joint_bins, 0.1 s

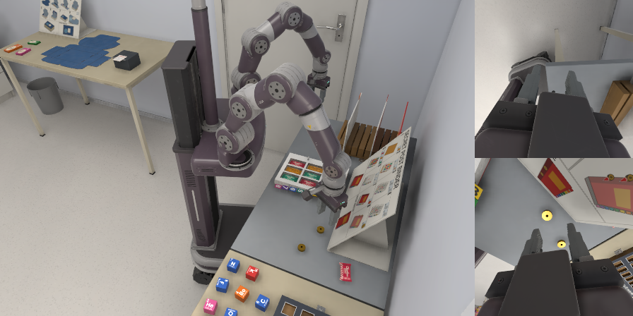R joints 30 22 16 109 0 34 -67, 375 -370 104, 0 0 -100, 60 -80 0, 46. L joints 30 17 32 97 1 34 26, 381 370 82, 0 -1 -100, 84 -55 0, 46. Torso joints 620. Base. Camera 211 -1128 1016, -12 74 -66, 99 11 -5

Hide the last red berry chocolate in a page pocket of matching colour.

140 135 126 119 128 131 96 125 128 128 128 128 128 128 128 125 128 128 128 128
